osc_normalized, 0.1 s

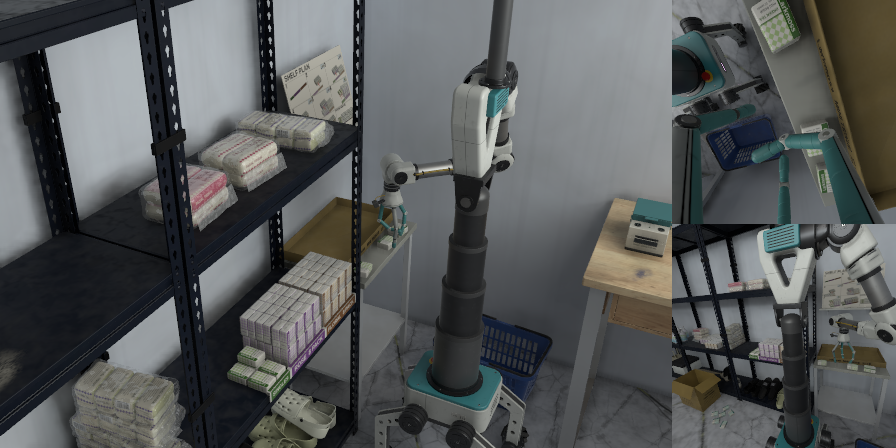R 360 -225 753, -1 0 -100, 63 -78 -1, 81, tips 0 -52 200, -31 -18 157, -46 27 200. Base. Camera -547 1926 2117, 41 -77 -49, -89 -46 0

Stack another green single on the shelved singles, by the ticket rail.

[0.089, -0.103, -0.032, -0.002, -0.002, -0.062, 0.07, 0.000, 0.000, 0.000, 0.000, 0.000, 0.000, 0.000, 0.000, 0.000, 0.000, 0.000, 0.000]
